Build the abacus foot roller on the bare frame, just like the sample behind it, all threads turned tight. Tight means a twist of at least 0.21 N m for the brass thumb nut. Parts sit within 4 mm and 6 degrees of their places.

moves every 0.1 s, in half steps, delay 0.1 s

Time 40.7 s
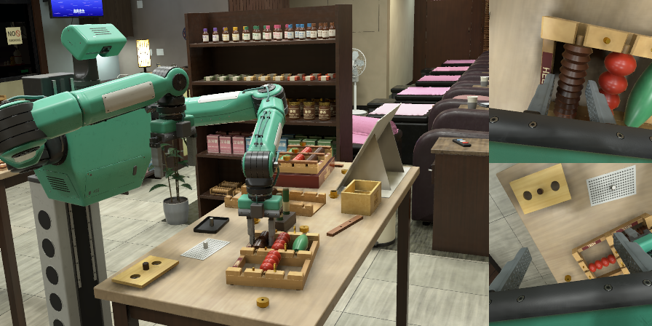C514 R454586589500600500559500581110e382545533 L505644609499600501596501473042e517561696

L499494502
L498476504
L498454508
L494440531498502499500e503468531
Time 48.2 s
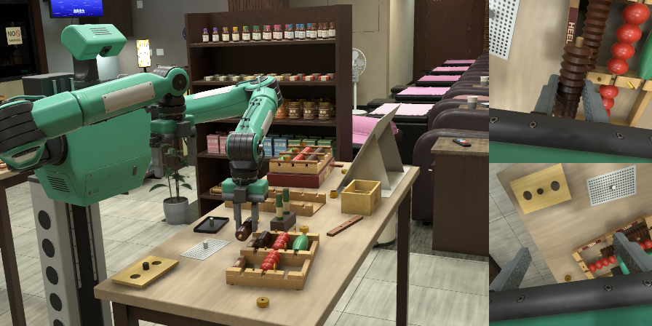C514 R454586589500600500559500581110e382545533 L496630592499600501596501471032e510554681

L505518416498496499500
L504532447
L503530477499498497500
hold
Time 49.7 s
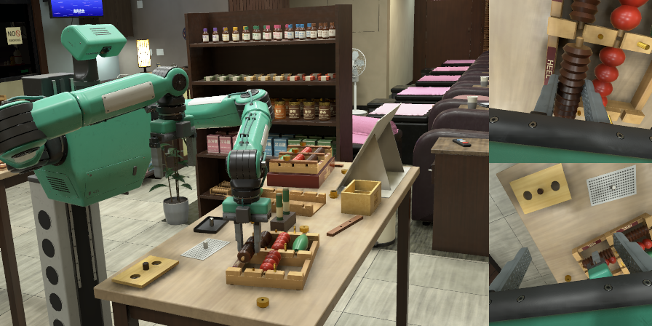C514 R454586589500600500559500581110e382545533 L497636579500600501596500473032e504561669

L501520503e498512495
L500530504
L499528502
L498526504
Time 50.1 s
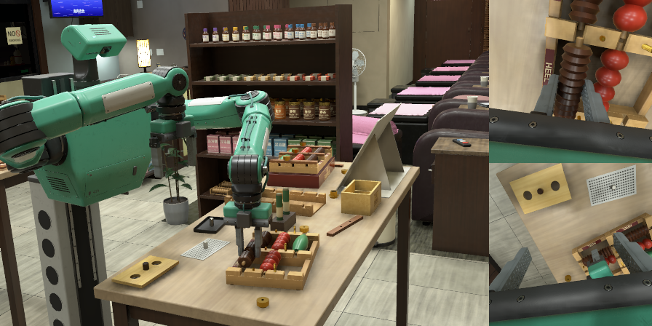C514 R454586589500600500559500581110e382545533 L497641580499600501596501473032e504564669

L499516502
L498508504
hold
hold
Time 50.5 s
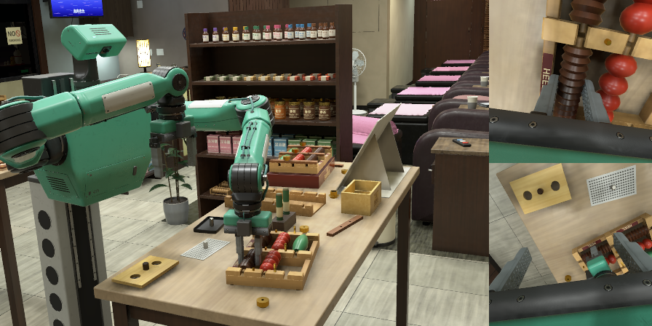C514 R454586589500600500559500581110e382545533 L497645579499600501596501473032e504565669

L501498503
L501498503500500500510
hold
hold
hold
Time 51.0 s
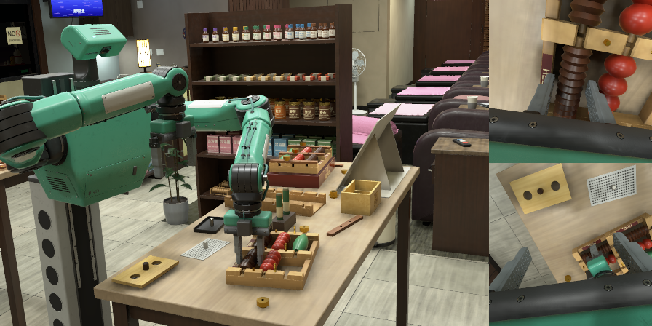C514 R454586589500600500559500581110e382545533 L497645580499600501596501473042e504565668

L499494502
L499476502
L499454506
L500438530500502500500e512464527
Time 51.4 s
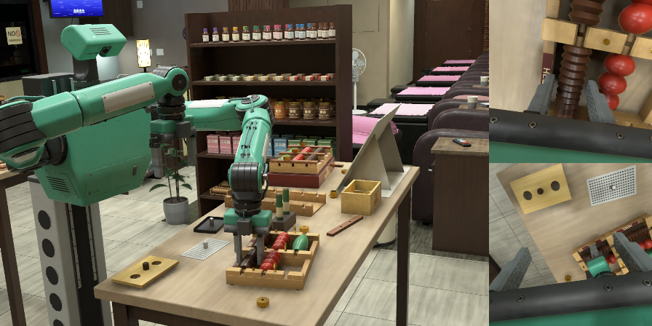C514 R454586589500600500559500581110e382545533 L497641579499600501596501473042e505563669

L502436558500504500500e525454555
L503454586e536462576
L503478604500504500500e540476590
L503494611500504500500e538482598
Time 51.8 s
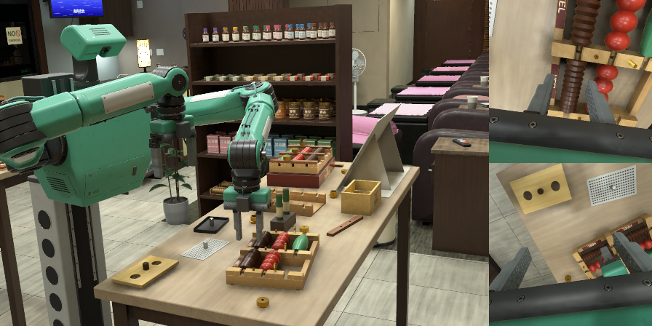C514 R454586589500600500559500581110e382545533 L497631593500600501596500471042e512554685

L504500614500504500500e534490601
L504500614500504500500e529492602
L502500613502506501500e522492601
L502498613502506501500e516494600
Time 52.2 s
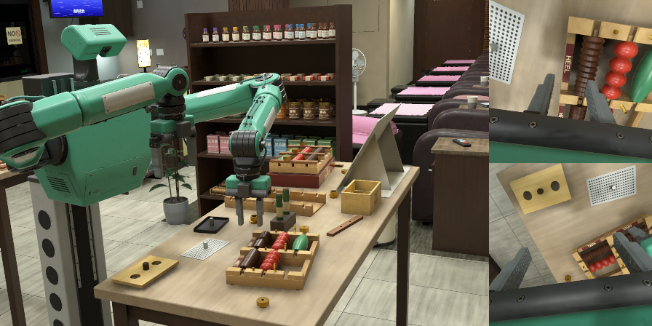C514 R454586589500600500559500581110e382545533 L498631616500600500595500468042e518551706

L502500613e513502602
L504500614500504500500e507504609
L503500611500504500500e501504607
L503500611502504501500e494508606
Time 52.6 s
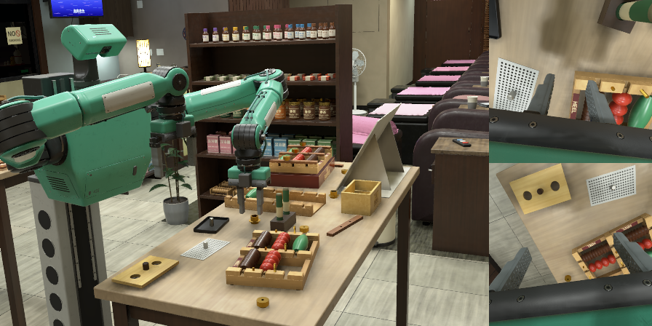C514 R454586590500600500559500581110e382545533 L499631640500600499593500464042e519551730

L502500613502504501500e487510611
L502498613502504501500e480514612
L502498613502504501500e473518617
L503498611500504500500e464522617
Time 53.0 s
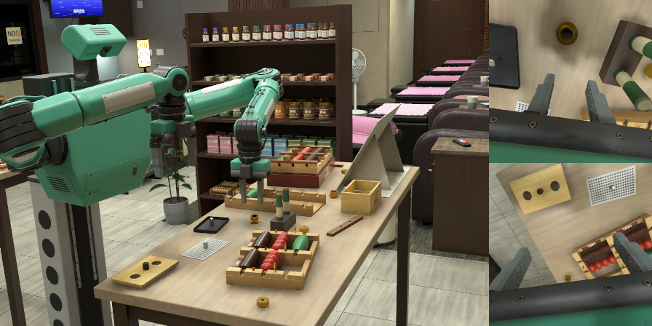C514 R454586590500600500559500581110e382545533 L500631664499600500592501462042e515554755

L503500611501504498500e456530615
L503500611503504499500e448534613
L503498611502504501500e436538613
L502498610502504501500
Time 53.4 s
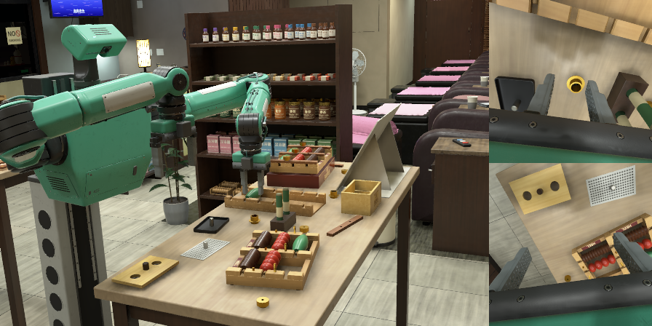C514 R454586590500600500559500581110e382545533 L501631687499600500591501459042e503561782

L501500612501504498500
L502502610501504498500
L503504604502504501500
L502514581502504501500
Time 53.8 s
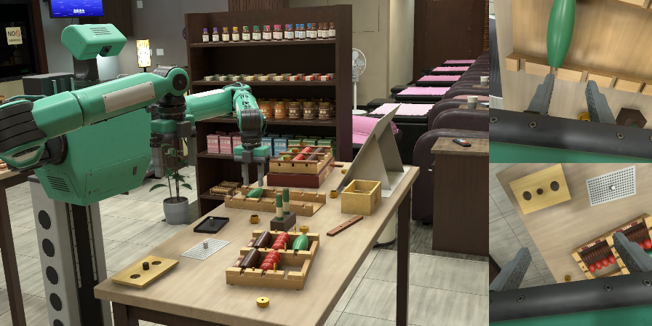C514 R454586590500600500559500581110e382545533 L501631710499600499590500456042e483574804

L501522553
L500516525
L499506506
hold
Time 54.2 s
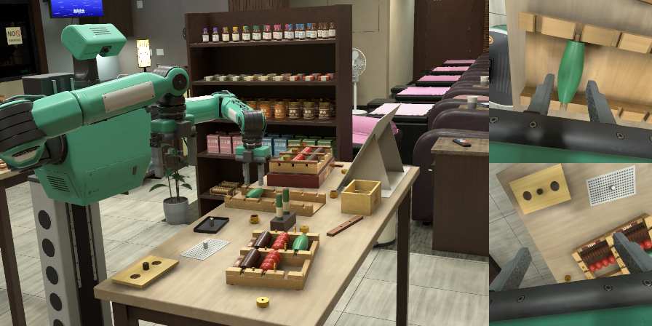C514 R454586590500600500559500581110e382545533 L501635720498600499589501455042e476578809

hold
hold
hold
hold
L497496496
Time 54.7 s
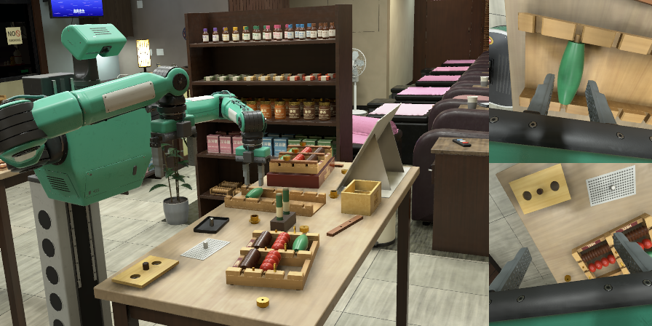C514 R454586590500600500559500581110e383545533 L502635720499600500589501455042e476577809

hold
hold
hold
L496510500
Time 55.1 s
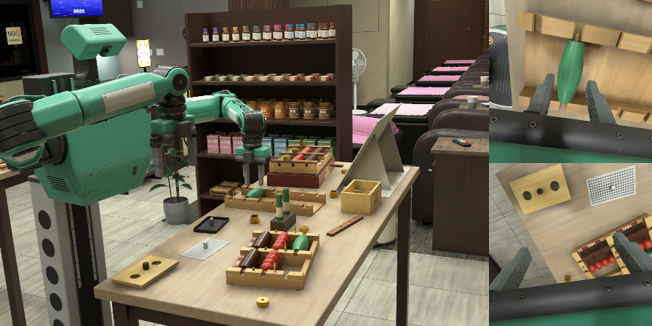C514 R454586590500600500559500581110e382545533 L502635719499600500589501455042e477577808

L494522499501502498500
L496530498
L496534498
L498530499
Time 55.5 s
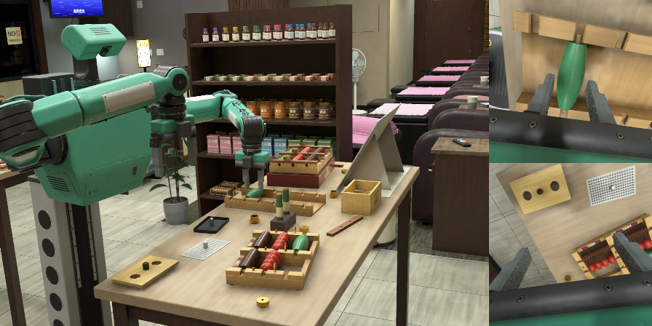C514 R454586590500600500559500581110e382545533 L501641719499600500589501454042e477577808

L497522501
L497510501
hold
hold
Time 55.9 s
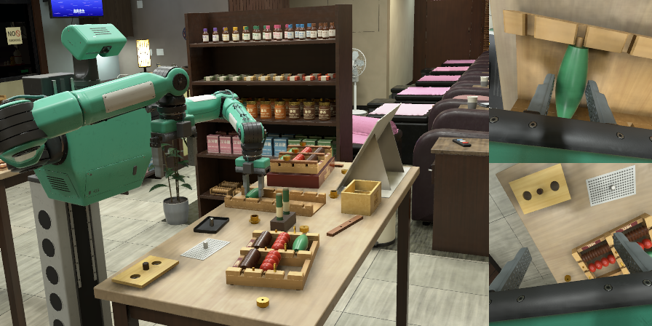C514 R454586590500600500559500581110e382545533 L501644719499600500589501454042e478577808

L498498499500500500460
L498498499500500500460
L497498501500500500462
hold
L498494499
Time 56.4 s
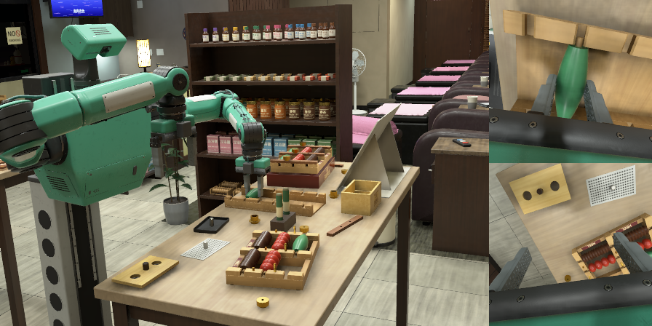C514 R454586590500600500559500581110e382545533 L501644719499600500589501454036e477577808

L496474498
L496452495
L494434474500498500500
L490428447500496500500
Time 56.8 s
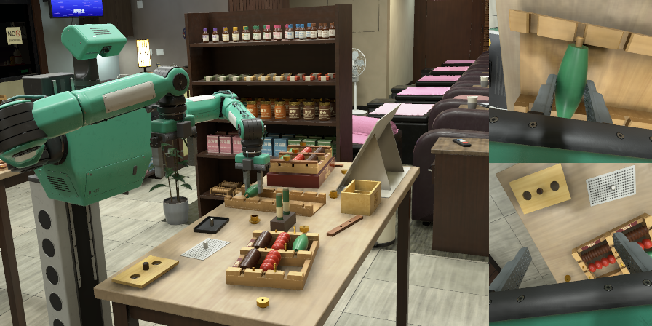C514 R454586590500600500559500581110e382545533 L501638718499600500589501454036e479576807

L489448416
L486476397500498500500e599436406
L484492387500496500500
L484496387
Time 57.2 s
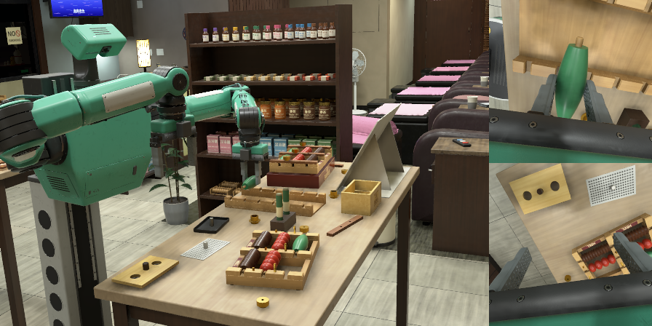C514 R454586590500600500559501581110e382545533 L499629700499600501590501456036e498564789

L482498387498496499500
L482498387497496501500e566456370
L484500387497496501500e556460369
L490498385498496499500
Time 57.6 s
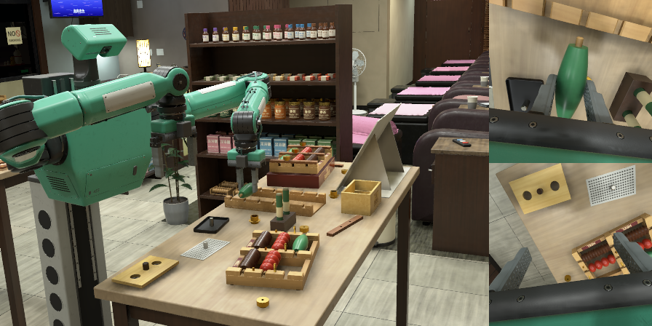C514 R454586590500600500559501581110e382545533 L496629677499600501591501459036e513554762

L494498385498496499500
L498498387497496501500
L501498389497496501500e517488384
L508498388498496499500
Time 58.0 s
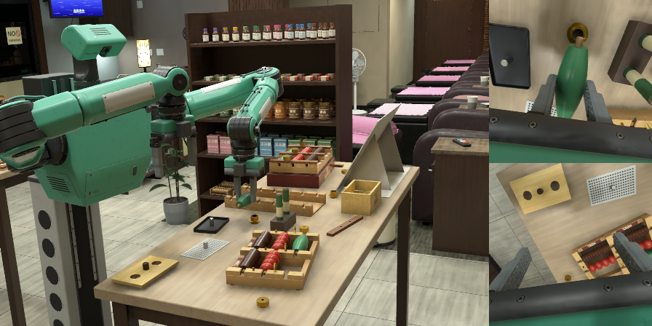C514 R454586590500600500559500581110e382545533 L495629653499600501592501462036e519550736

L515498390498496499500
L521498391500496500500
L526498394500496500500
L530498395498496499500e490510401
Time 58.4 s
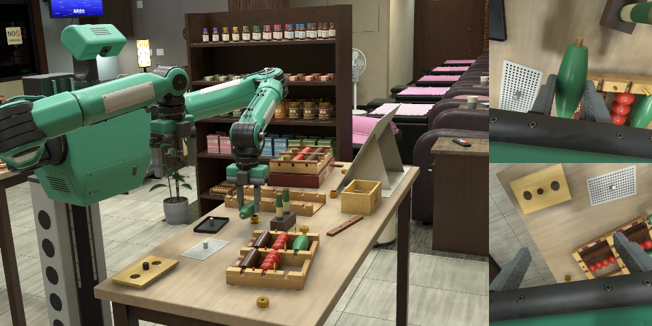C514 R454586589500600500559500581110e382545533 L499629629499600501594501465036e519551713

L535500398498496499500e485508406
L539498398498496499500
L544498399498496499500
L546498400498496499500
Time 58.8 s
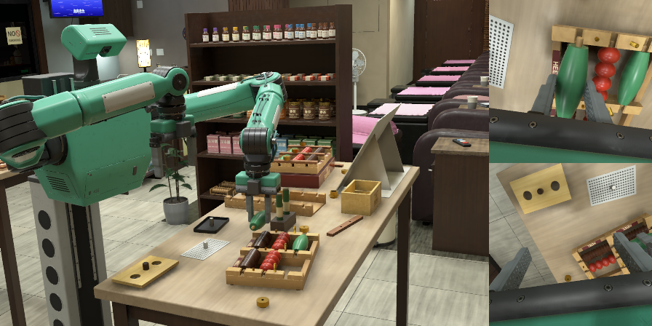C514 R454586589500600500559500581110e382545533 L506629607499600501594501467036e515554693

L547500401499496497500e465526401
L546500402499496497500e457526399
L544504403499496497500e449538397
L542512411498496499500e443546396
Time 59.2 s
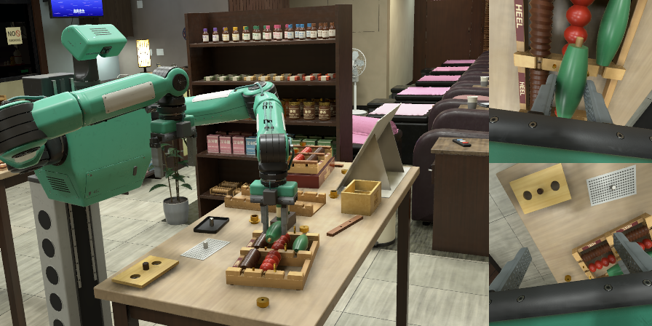C514 R454586589500600500559500581110e382545533 L516629585499600501595501470036e506559673

L533528436498496499500e449548418
L521534466e465538447
L512524491499498497500
hold
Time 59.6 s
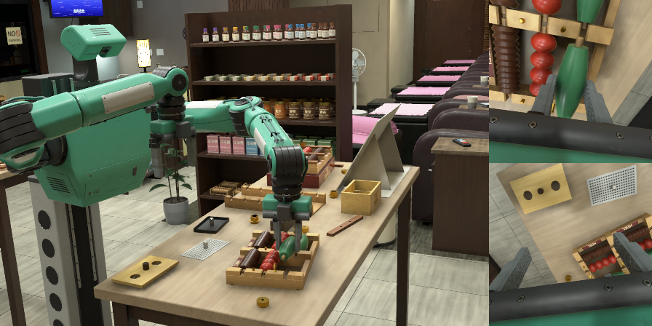C514 R454586589500600500559500581110e382545533 L521635572499600501596501472036e499566661

hold
hold
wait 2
L502498505
hold
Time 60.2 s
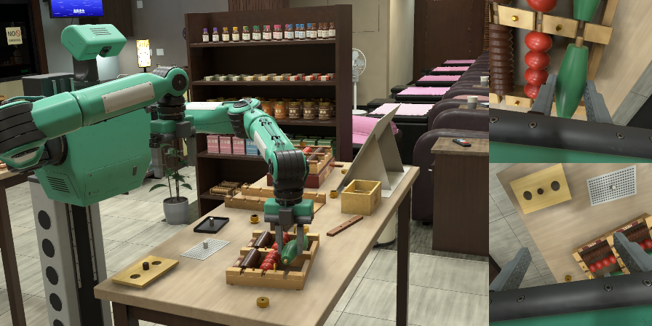C514 R454586589500600500559500581110e382545533 L522636572500600501596500473036e499566661

hold
L500498504
hold
hold
L498508504
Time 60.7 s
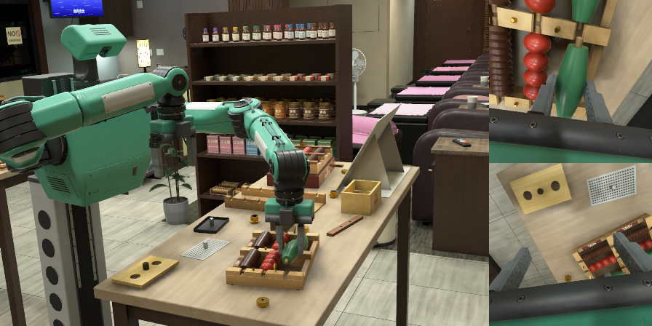C514 R454586589500600500559500581110e382545533 L522636572500600501596500473036e499566661

L498520504500502500500
L499530502
L501532503
L498526504
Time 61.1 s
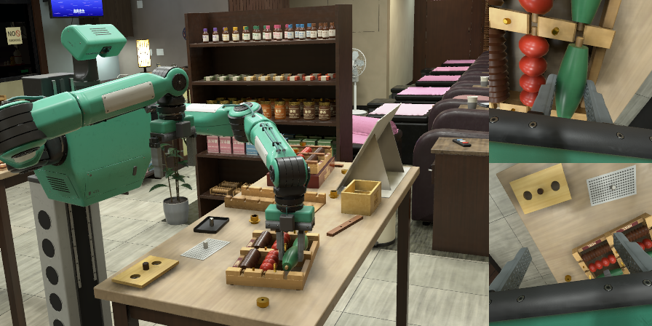C514 R454586589500600500559500581110e382545533 L522642572500600501596500472036e499570661

L498516504
L498508504
hold
hold
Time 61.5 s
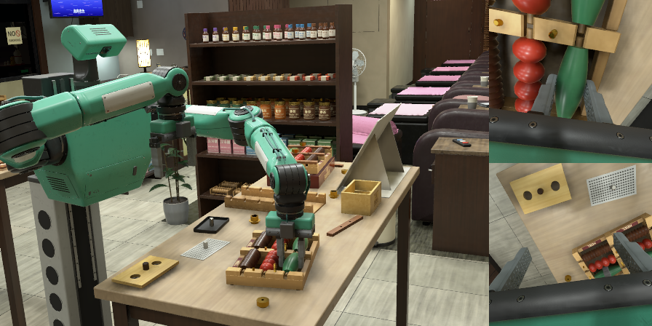C514 R454586589500600500559500581110e382545533 L522644572500600501596500472036e499572661

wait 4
L496498503
hold
hold
hold
L498498504500500500510
L498498504500500500505
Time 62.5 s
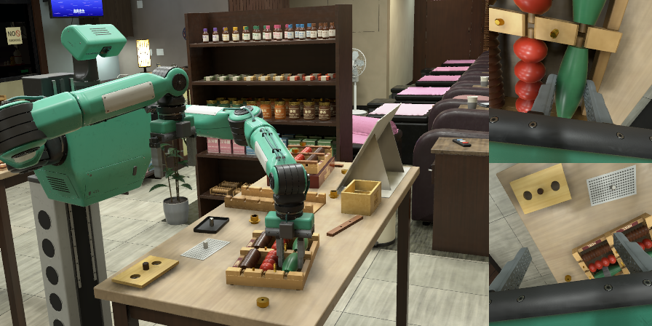C514 R454586589500600500559500581110e382545533 L522644572500600501596500472036e499572661

hold
hold
L501486503
L501464503
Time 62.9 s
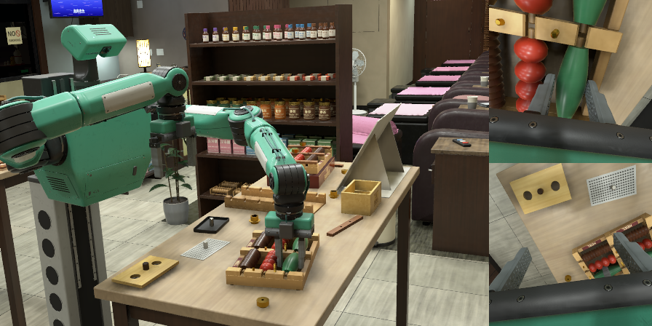C514 R454586589500600500559500581110e382545533 L522644572500600501596500472041e499571661

L506444515497502501500
L517434539497508501500e527458538
L535442565500512500500
L545466584500512500500
